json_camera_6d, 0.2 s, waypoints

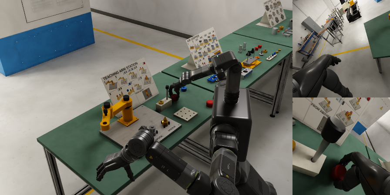R 210 -8 2264, 3 84 53, -60 -41 69, 46, tips 15 13 125, 24 74 126, 6 74 125, -10 40 65, -21 39 59. L -109 294 1135, 3 85 53, 97 10 -22, 96, tips 15 12 123, 21 -106 124, 4 -106 125, -13 -107 122, -28 -104 102. Base. Camera 1234, -3 -85 -53
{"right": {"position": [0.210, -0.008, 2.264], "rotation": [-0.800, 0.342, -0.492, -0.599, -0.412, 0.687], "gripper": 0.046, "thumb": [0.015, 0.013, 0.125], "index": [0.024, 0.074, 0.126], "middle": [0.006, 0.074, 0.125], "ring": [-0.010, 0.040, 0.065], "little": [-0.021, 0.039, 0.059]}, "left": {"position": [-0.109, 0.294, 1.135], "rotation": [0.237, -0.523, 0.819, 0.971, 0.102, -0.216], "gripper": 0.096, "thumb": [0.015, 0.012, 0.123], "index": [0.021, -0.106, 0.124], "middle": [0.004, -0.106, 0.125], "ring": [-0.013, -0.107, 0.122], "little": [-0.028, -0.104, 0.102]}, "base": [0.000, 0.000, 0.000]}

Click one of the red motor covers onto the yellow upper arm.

{"right": {"position": [0.209, -0.008, 2.264], "rotation": [-0.800, 0.342, -0.493, -0.599, -0.412, 0.687], "gripper": 0.030, "thumb": [0.018, 0.046, 0.117], "index": [0.022, 0.059, 0.122], "middle": [0.006, 0.058, 0.120], "ring": [-0.010, 0.040, 0.063], "little": [-0.020, 0.039, 0.056]}, "left": {"position": [-0.109, 0.294, 1.135], "rotation": [0.237, -0.523, 0.819, 0.971, 0.103, -0.215], "gripper": 0.096, "thumb": [0.015, 0.012, 0.123], "index": [0.021, -0.106, 0.124], "middle": [0.004, -0.106, 0.125], "ring": [-0.013, -0.107, 0.122], "little": [-0.028, -0.104, 0.102]}, "base": [0.000, 0.000, 0.000]}
